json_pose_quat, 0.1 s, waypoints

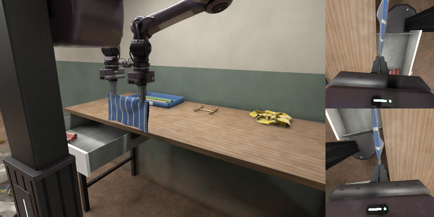R 283 -72 1009, 0 -1 -100, 99 -17 0, 2. L 315 121 1009, -1 0 -100, -99 16 1, 2. Base. Camera -348 -535 1202, 83 48 -28, 50 -87 0
{"right": {"position": [0.283, -0.072, 1.009], "rotation": [0.001, 0.765, 0.645, -0.003], "gripper": 0.002}, "left": {"position": [0.315, 0.121, 1.009], "rotation": [0.002, 0.647, -0.763, -0.003], "gripper": 0.002}, "base": [0.000, 0.000, 0.000]}

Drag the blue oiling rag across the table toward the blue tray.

{"right": {"position": [0.283, -0.073, 1.009], "rotation": [0.000, 0.762, 0.647, -0.003], "gripper": 0.001}, "left": {"position": [0.315, 0.120, 1.009], "rotation": [0.001, 0.648, -0.762, -0.003], "gripper": 0.000}, "base": [0.002, 0.024, 0.030]}
